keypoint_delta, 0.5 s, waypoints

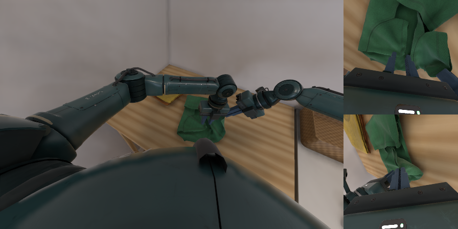R 251 410 317, -56 81 19, 76 59 -27, 3. L 166 455 305, -5 100 -1, 100 5 1, 25. Base. Head 14 53. Camera 1277, 0 79 61, 100 0 0

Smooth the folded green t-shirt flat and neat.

R500500500496497501503502499 L441468522526496492515504505 B500500500
